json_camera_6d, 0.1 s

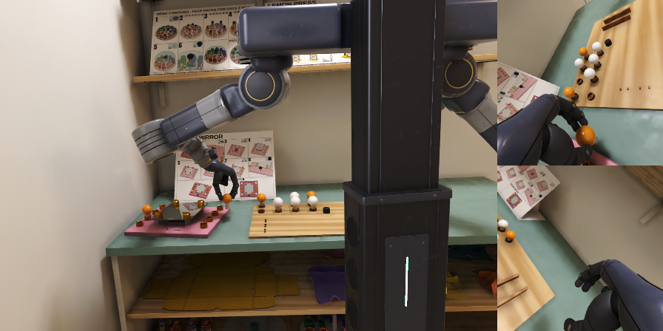R 542 -85 1271, 1 94 33, -34 -31 89, 50, tips 15 14 124, 24 79 126, 6 79 125, -10 41 66, -22 39 60. L -78 104 1335, 6 98 21, -82 17 -55, 26, tips 15 -27 124, 25 -68 125, 7 -68 125, -10 -42 56, -22 -42 51. Base. Camera 460, -6 -98 -20
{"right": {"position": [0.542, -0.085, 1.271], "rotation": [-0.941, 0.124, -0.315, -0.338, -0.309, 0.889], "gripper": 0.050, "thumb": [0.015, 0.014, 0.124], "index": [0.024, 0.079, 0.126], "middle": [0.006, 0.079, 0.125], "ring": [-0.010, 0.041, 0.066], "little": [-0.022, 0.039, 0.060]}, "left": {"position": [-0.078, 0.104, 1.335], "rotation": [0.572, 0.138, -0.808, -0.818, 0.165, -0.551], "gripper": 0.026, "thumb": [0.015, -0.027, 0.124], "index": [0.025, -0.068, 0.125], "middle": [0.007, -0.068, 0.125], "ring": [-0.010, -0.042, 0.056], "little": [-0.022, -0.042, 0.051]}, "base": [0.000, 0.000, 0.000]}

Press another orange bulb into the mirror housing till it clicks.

{"right": {"position": [0.542, -0.085, 1.271], "rotation": [-0.941, 0.122, -0.315, -0.338, -0.309, 0.889], "gripper": 0.050, "thumb": [0.015, 0.014, 0.124], "index": [0.024, 0.080, 0.126], "middle": [0.006, 0.079, 0.125], "ring": [-0.010, 0.041, 0.066], "little": [-0.022, 0.039, 0.060]}, "left": {"position": [-0.119, 0.111, 1.312], "rotation": [0.471, 0.155, -0.868, -0.880, 0.149, -0.451], "gripper": 0.011, "thumb": [0.019, -0.059, 0.111], "index": [0.022, -0.050, 0.119], "middle": [0.006, -0.052, 0.118], "ring": [-0.011, -0.043, 0.056], "little": [-0.021, -0.041, 0.051]}, "base": [0.000, 0.000, 0.000]}
